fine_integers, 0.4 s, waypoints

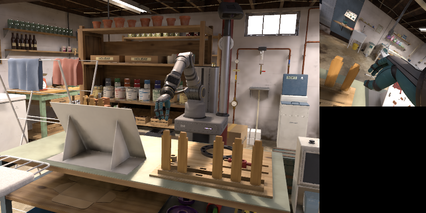R 694 24 224, 34 22 -92, 91 -30 27, 22, tips 12 22 105, 20 57 105, 6 57 105. Base. Camera 1741 411 461, -92 -36 -17, -36 93 1
69386,2353,22375,24274,18329,6375,2228,1245,2202,10459,1996,5678,10543,550,5704,10497,0,0,0

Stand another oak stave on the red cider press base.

76528,12950,21615,22507,21263,6576,2230,1250,2217,10459,1995,5683,10541,549,5668,10483,-1,-8,-3
